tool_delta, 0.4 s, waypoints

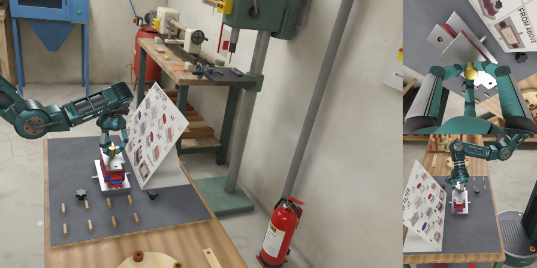R -232 623 1041, 4 100 -2, 62 -4 -78, 15, tips 0 -15 152, 15 9 152, -14 8 152. Base. Camera 757, 6 44 89, 99 -14 0

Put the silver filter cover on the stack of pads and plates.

R499498511501501500485t500519489i473488482m529488481 B500500500
